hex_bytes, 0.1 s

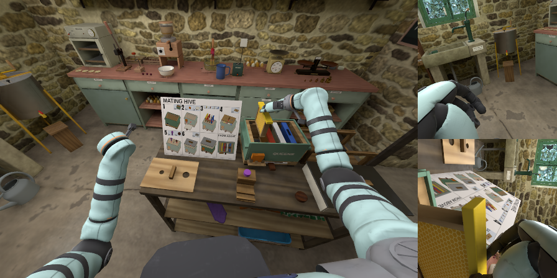R 271 387 574, 2 70 71, -100 0 3, 11, tips 12 23 104, 13 57 105, 6 37 53. L -355 433 384, -1 82 57, 99 7 -8, 23, tips 14 -14 91, 14 -64 91, 5 -36 62. Base. Head -6 45. Camera 1567, 0 71 71, 100 0 0

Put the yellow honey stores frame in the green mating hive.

8758028717FF80380FFFF800800800800800800800800800800800800800800800B52800800800800800800800800800800800800800800
